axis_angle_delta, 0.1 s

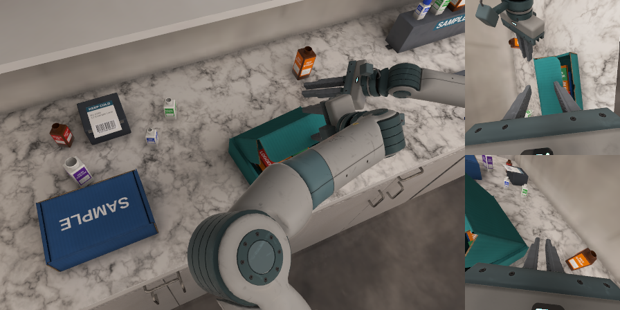R 786 -270 129, 72 40 -57, 62 -74 25, 16. L 652 -139 215, 62 -22 -76, -76 6 -64, 60. Base. Camera 385 333 872, 39 -33 -86, -57 -82 5

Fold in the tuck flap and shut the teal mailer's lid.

right position: 1.8 1.4 -0.4; rotation: -0.40 0.42 0.81 9.8
left position: 0.0 0.0 0.0; rotation: -0.96 0.28 0.05 0.1; gripper: 6.0
base: 0.0 0.0 0.0
